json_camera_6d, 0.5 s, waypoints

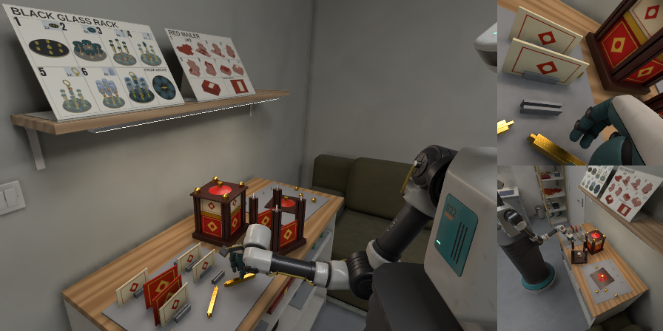R -33 371 974, 0 94 33, -45 -30 84, 24, tips 15 28 125, 24 66 125, 6 66 125, -10 40 66, -22 39 60. Base. Camera 724, 0 -94 -33
{"arm": {"position": [-0.033, 0.371, 0.974], "rotation": [-0.895, 0.145, -0.421, -0.445, -0.298, 0.844], "gripper": 0.024, "thumb": [0.015, 0.028, 0.125], "index": [0.024, 0.066, 0.125], "middle": [0.006, 0.066, 0.125], "ring": [-0.010, 0.040, 0.066], "little": [-0.022, 0.039, 0.060]}, "base": [0.000, 0.000, 0.000]}

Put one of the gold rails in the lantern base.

{"arm": {"position": [-0.033, 0.398, 0.985], "rotation": [-0.892, 0.149, -0.428, -0.453, -0.295, 0.842], "gripper": 0.013, "thumb": [0.015, 0.035, 0.124], "index": [0.024, 0.060, 0.125], "middle": [0.006, 0.060, 0.125], "ring": [-0.010, 0.040, 0.066], "little": [-0.021, 0.039, 0.060]}, "base": [0.000, 0.000, 0.000]}
